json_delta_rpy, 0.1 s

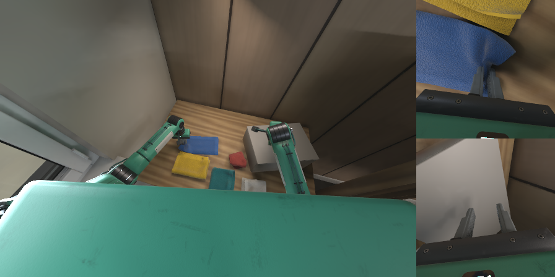R 553 -317 1019, 52 -29 -80, 83 -2 55, 40. L 592 188 827, 0 -9 -100, 0 100 -9, 9. Base. Head 3 58. Camera 124 3 1638, 53 3 -85, 5 -100 0

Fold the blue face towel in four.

{"left": {"position": {"x": -0.2, "y": -1.5, "z": 6.4}, "grip": 0.05}}
